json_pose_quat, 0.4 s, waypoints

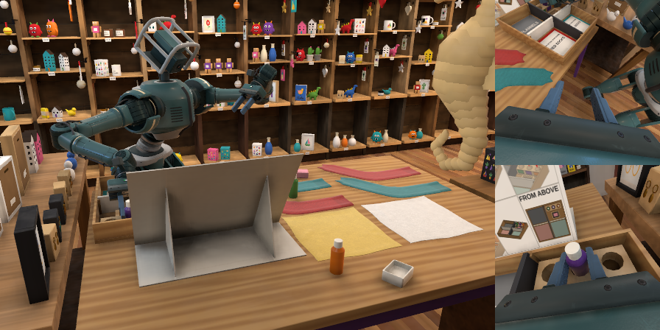R 430 -681 59, 64 -61 -47, -69 -72 -1, 31. L 418 -18 238, -30 -69 -66, -92 40 0, 50. Base. Camera 1207 -1423 560, -44 83 -33, 88 47 -1
{"right": {"position": [0.430, -0.681, 0.059], "rotation": [0.190, 0.795, -0.323, 0.478], "gripper": 0.031}, "left": {"position": [0.418, -0.018, 0.238], "rotation": [0.347, 0.500, -0.761, 0.226], "gripper": 0.050}, "base": [0.000, 0.000, 0.000]}

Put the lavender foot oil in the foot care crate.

{"right": {"gripper": 0.046}}
